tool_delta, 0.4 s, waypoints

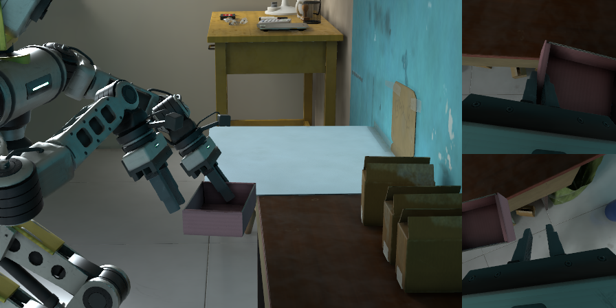R -107 463 1307, 46 88 -9, -18 0 -98, 26. L -12 529 1546, 57 81 -10, -17 0 -98, 9. Base. Camera 631, 0 28 96, 100 1 0

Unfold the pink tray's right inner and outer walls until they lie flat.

R501499500 L500498500500499500497 B500500598
